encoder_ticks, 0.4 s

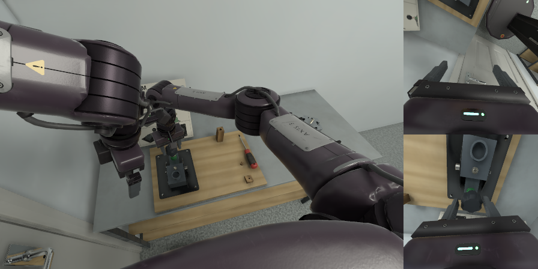R joints 75 3 -92 51 -78 -10 127, 552 -15 123, 0 0 -100, -19 98 0, 58. L joints 148 10 -125 123 -60 42 117, 354 102 373, -2 28 -96, -95 -30 -6, 110. Torso joints 847. Base. Head -17 52. Camera 128 -22 751, 58 -18 -79, -29 -96 0
2901,2086,998,2633,1163,1938,3488,58,3733,2157,624,3452,1367,2528,3383,110,847,0,0,2048,1859,2643

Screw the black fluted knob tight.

2962,2078,871,2667,1218,2046,2976,58,3735,2158,625,3451,1366,2531,3382,110,846,0,0,2048,1859,2643
